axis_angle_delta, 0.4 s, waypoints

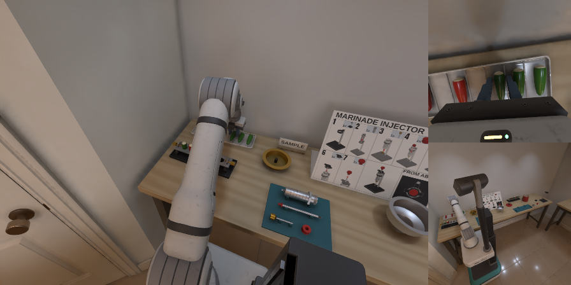R 163 -695 25, -1 -20 -98, -100 3 0, 31. Base. Head -67 43. Camera -44 73 693, 28 -67 -68, -92 -39 0

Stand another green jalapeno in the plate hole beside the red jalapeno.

position: 0.0 0.0 0.0; gripper: 2.5
base: 0.0 0.0 0.0
